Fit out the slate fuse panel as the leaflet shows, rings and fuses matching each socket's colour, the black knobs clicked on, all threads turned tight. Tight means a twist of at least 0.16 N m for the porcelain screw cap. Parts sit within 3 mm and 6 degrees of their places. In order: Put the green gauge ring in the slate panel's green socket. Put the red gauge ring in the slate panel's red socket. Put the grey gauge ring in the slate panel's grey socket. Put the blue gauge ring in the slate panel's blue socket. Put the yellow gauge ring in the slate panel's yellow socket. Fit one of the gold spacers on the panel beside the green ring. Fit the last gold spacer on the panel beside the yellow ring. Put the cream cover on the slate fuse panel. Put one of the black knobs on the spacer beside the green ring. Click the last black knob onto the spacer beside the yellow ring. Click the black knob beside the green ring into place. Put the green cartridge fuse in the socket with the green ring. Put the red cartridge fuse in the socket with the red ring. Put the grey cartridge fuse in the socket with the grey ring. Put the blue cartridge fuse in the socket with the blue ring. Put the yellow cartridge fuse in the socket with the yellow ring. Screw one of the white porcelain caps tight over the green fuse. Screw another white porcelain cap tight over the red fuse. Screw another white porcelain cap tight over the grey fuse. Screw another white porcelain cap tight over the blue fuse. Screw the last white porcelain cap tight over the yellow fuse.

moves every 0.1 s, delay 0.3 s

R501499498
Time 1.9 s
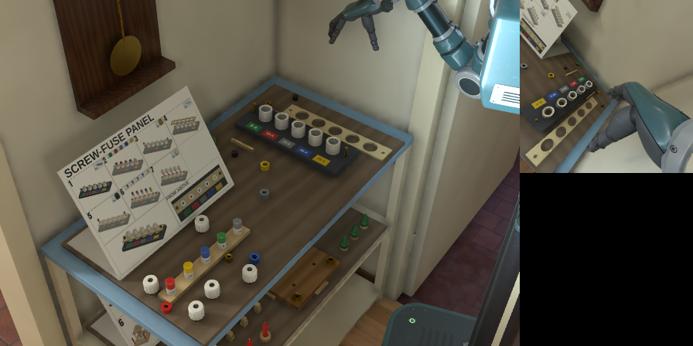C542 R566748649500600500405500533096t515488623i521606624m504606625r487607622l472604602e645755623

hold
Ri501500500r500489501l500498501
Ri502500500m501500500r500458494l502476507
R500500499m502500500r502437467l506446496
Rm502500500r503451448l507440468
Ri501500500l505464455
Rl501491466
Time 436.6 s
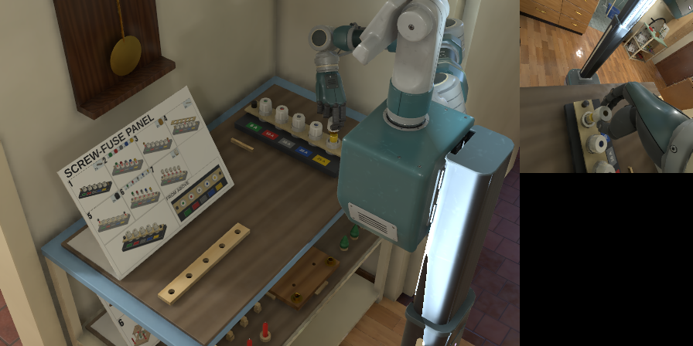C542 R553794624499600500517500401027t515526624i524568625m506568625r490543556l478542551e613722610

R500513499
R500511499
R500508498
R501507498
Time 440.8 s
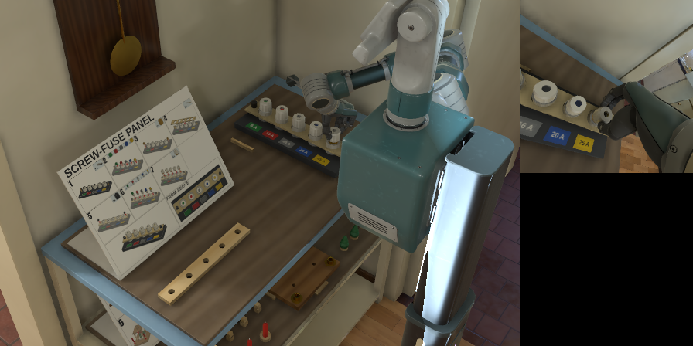C542 R554803624500600500570500571027t513525624i524567625m507567625r490543556l478542551e615729608

hold
Rt506518495i498492498m499494497
Rt503507498i499497499m500497499
R500500500500498500500t500499500i501500500m501500500
Rt500499500i501501500m501501500
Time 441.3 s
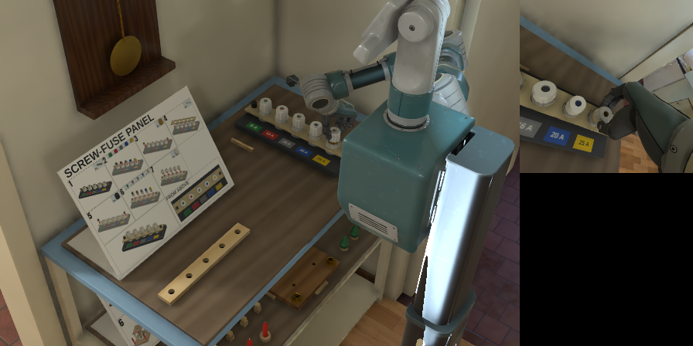C542 R554803624500600500570500571027t514525624i524567625m506567625r490543556l478542551e615729608

R500499500500497499500t500499500i500502500m500502500
R500499500500481499500t500499500i500503500m500503500
R499498499500460499500t500496500i500505500m500505500
R501497497500445500500t501495500m500506500r500499502l500499501
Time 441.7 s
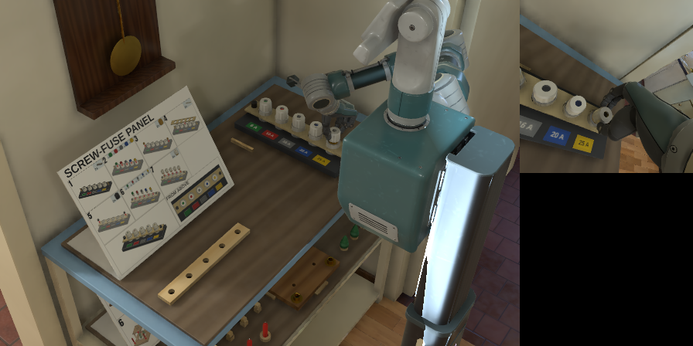C542 R554803624500600500567500574032t513522624i524569625m507570625r490543556l478542551e615729608

R502497497500440500500t501497500i499503500m500504500r500498506l500498505
R502498498500440500500m500501500r500499504l500499504
R500497498500440500500r500497504l501499506
R500498498500444500500t501501500r500498504
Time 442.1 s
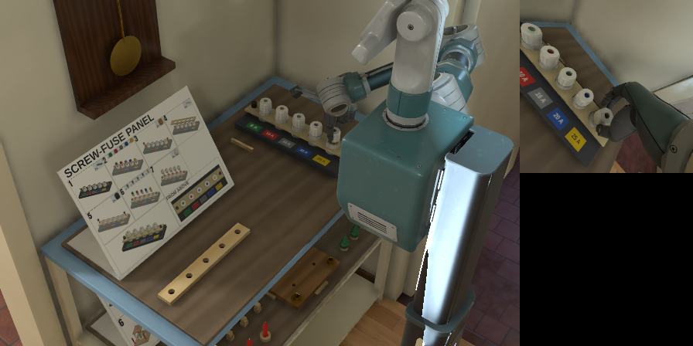C542 R554803624500600500510500599041t514518624i524573625m507575625r490542558l478540553e628722605

R501498498500449500500i500501501l501499504
R502498499500455500500
R501498499500464501500r500501502l500500501
R501498500500472501500
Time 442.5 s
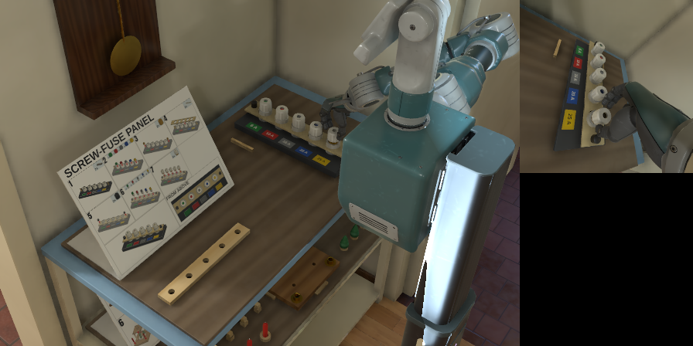C542 R554802623501600500432501574041t515519624i523575625m507575625r490539564l479539559e641712598

R500499499500477501500
R500499499500478500500
R501499499500478500500
R500499499500477500500
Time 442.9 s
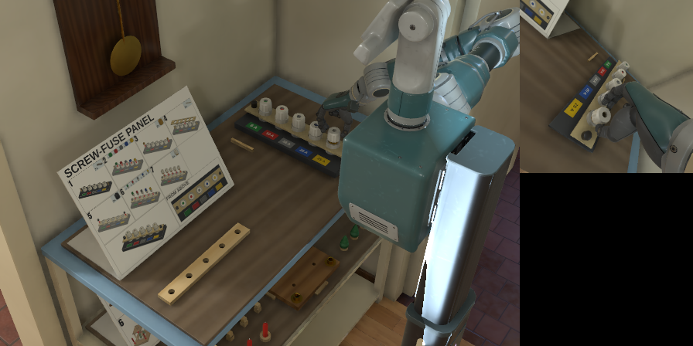C542 R554802624500600500411500546041t515519624i523575626m507575625r490540566l479539560e644708596

R500499499500477500500
R499499498500476501500
R499499497500476501500
R499499497500475500500
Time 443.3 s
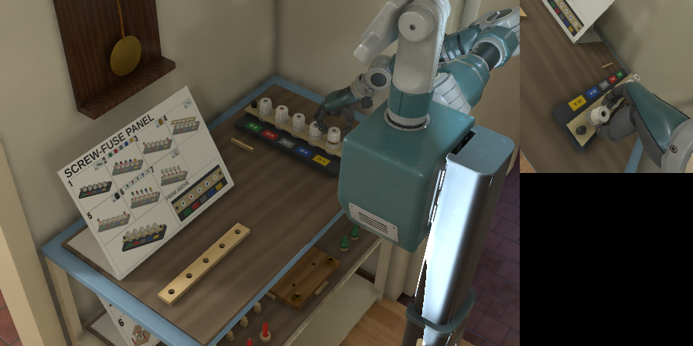C542 R554802624501600500401501517041t515519624i523575626m507575625r490540566l479539560e643709597

R500499498500467500500
R500498499500457500500
R499499499500449501500e473518516
R499500499500444500500
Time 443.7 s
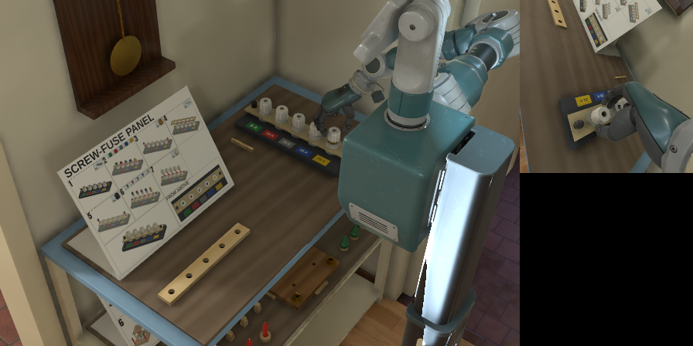C542 R554802624500600501402501480041t515519624i523575626m507575625r490540566l479539560e640712599

R499500499500441500500
R500501498500440499500
R501501498500440499500e455517514
R501501499501440499500
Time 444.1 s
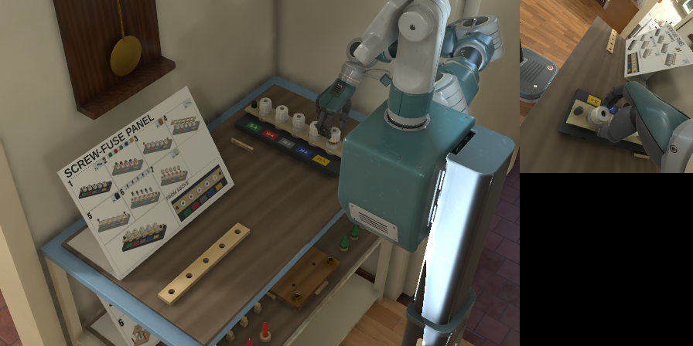C542 R554802624499600500442500419041t515519624i523575626m507575625r490540566l479539560e628720605

R501501499501440499500t500505500i500494500m500494500
R500501499501440499500t500510500m500489500e464505507
R500501499501452499500i500493500m500495500
R500500500501474499500t500500501i500494500m499500500
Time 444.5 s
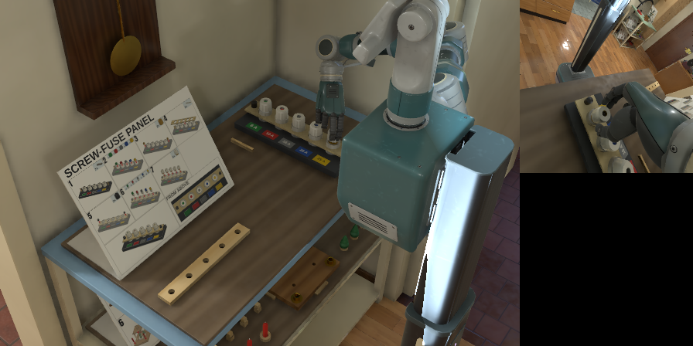C542 R554802624498600499530500405035t515522624i523572626m507571625r490540566l479539560e611725610

R502501500501504499500t500505498i500494498m499496498r500500499l500500499
R502501500501533499500t500513496i499491497m500491497r500500497l501500497
R501501500501552499500t501519494i498489496m500489496
R501500500500560499500t503518495i498490498r500500497l501500497
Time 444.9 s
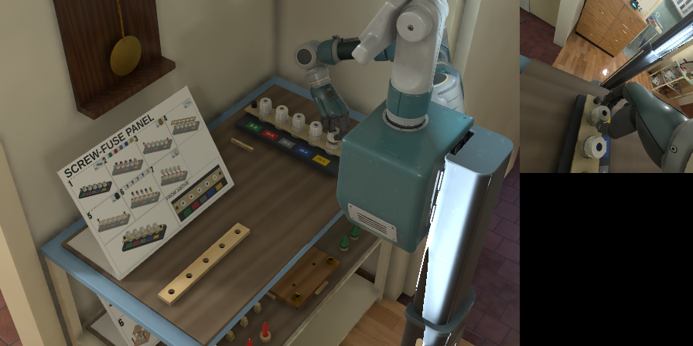C542 R554802624499600499551500414029t515525624i524569626m506569625r490540565l479539559e605726611

R501499499500561500500r500500497e539489491
R501499499501562500500l500500498
R500499499501562500500m500491497r500500497l500500498
R500499499501561500500
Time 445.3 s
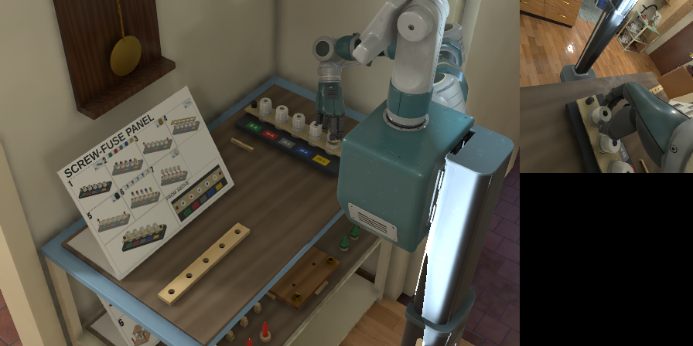C542 R554803624500600499484499401027t514526624i524568626m506568625r490540562l479539556e617724608

R500499499500558500500r500501497l500501498
R500500498500554501500
R500500498501550501500
R500500498501540500500t503515496i499492498m500493498r499501499l500501498
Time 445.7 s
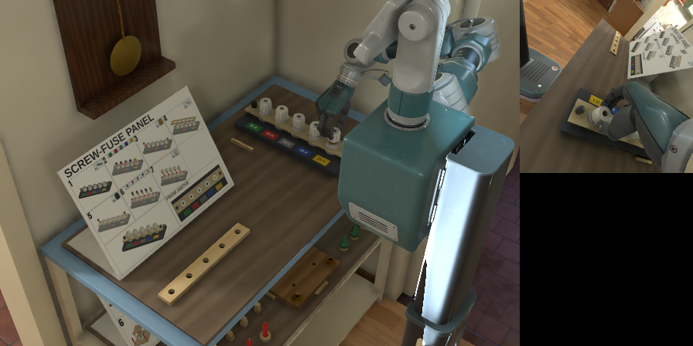C542 R554803624501600500412500452027t515526624i524568626m506567625r490540558l479540553e634716602

R500500499500529500500t503517495i499491497
R500500499500523500500t503515496i499492498r500501499l500501499
R500500499501522500500t502514497i498494498m500495498r500501499
R500500498501523500500r500501499
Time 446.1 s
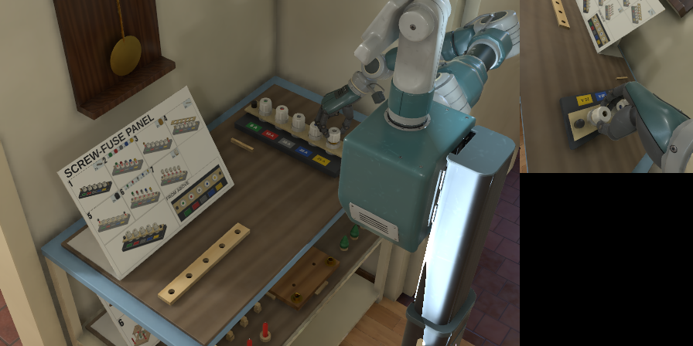C542 R554803624500600500400500497027t515525624i524567625m506567625r490541557l478541551e642711598

R500500498500523500500t502513497r500501499
R499500498500522500500
R499500499500522500500
R499500499500523500500t502514497
